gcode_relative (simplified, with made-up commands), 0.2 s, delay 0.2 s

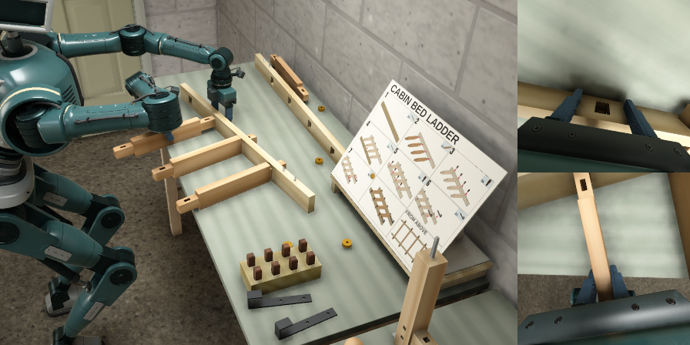R 393 -32 36, 33 7 -94, 23 -97 0, 23. L 585 12 31, -4 -1 -100, 22 -97 0, 75. Base. Camera 161 -1467 964, 28 75 -60, 94 -35 0

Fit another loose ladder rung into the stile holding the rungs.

T1 G91 G1 X8.5 Y1.8 Z0.0 A0.0 B0.0 C0.0 S0.0
